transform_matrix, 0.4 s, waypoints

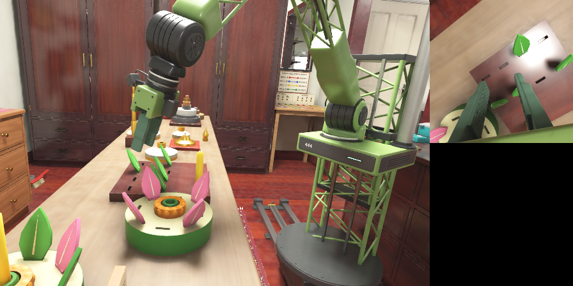R 967 69 903, 20 -23 -95, -76 -65 0, 41. Base. Camera 1169 643 1077, -55 -79 -25, -83 56 7
matrix: 0.614 -0.764 0.200 0.967 -0.727 -0.646 -0.233 0.069 0.307 -0.003 -0.952 0.903; gripper: 0.041
base: 0.000 0.000 0.000

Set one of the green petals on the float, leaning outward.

matrix: 0.785 -0.563 0.259 0.958 -0.535 -0.827 -0.175 0.007 0.313 -0.002 -0.950 0.879
